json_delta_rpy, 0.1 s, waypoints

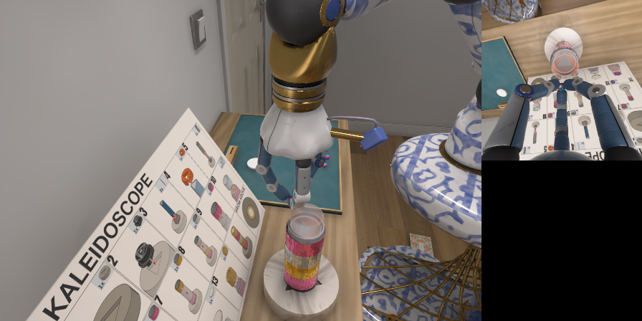R 300 506 1049, 0 0 -100, 32 95 0, 8, tips 0 -12 146, 10 6 146, -10 6 146. Base. Camera 158 806 1364, 49 -63 -61, -81 -58 -5

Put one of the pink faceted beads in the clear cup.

{"arm": {"position": {"x": 0.3, "y": 0.0, "z": -0.3}, "rotation": {"roll": 0.0, "pitch": -0.4, "yaw": -0.8}, "grip": 0.00, "thumb": {"thumb_x": 0.0, "thumb_y": 8.0, "thumb_z": -4.0}, "index": {"index_x": -8.9, "index_y": -5.1, "index_z": -4.6}, "middle": {"middle_x": 8.9, "middle_y": -5.0, "middle_z": -4.6}}, "base": {"forward": -0.1, "left": -0.3, "turn_left": 0.0}}
